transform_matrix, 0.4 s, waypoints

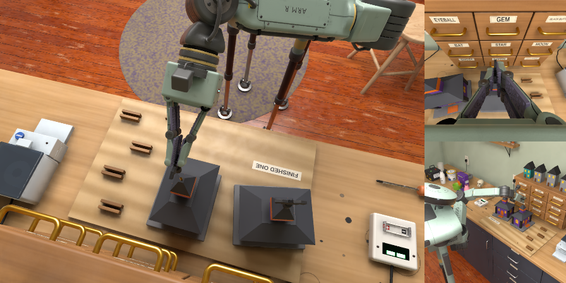R 804 103 274, 79 20 -58, 24 -97 0, 5. Base. Camera 920 242 713, -35 -21 -91, -51 86 -1
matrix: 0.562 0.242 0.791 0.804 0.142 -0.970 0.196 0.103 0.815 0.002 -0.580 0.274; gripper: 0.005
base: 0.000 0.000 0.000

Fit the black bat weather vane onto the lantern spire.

matrix: 0.558 0.251 0.791 0.811 0.147 -0.968 0.204 0.111 0.817 0.002 -0.577 0.266; gripper: 0.000
base: -0.001 0.000 -0.001
